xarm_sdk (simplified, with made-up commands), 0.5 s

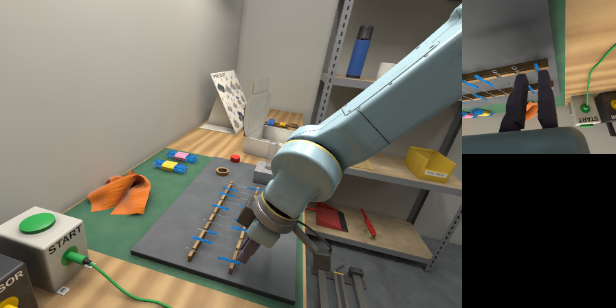R 477 4 57, 34 -1 -94, 2 100 0, 14. Base. Camera 451 318 364, 20 -90 -39, -96 -25 10
arm.set_servo_cartesian([477.3, 3.6, 57.0, -179.8, 19.7, 178.9])
arm.set_gripper_position(160)
base.move(0.0, 0.0, 0.0)

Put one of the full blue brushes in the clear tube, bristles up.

arm.set_servo_cartesian([479.4, 3.9, 46.4, -179.8, 20.3, 179.5])
base.move(0.0, -0.1, 0.0)
